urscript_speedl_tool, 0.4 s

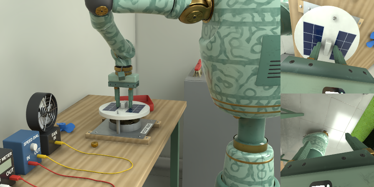R 601 554 1761, 0 100 0, 97 0 25, 110. L -68 430 1404, 0 100 0, -96 0 27, 40. Base. Camera 545, 0 27 96, 100 1 0

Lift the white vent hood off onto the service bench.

speedl(in_tool([0.000, 0.000, 0.000, 0.00, 0.00, 0.00]), a=5) # right
rq_move(0) # right
speedl(in_tool([-0.001, 0.000, 0.001, 0.00, 0.00, 0.00]), a=5) # left
rq_move(255) # left
set_base([0.000, 0.000, 0.000])
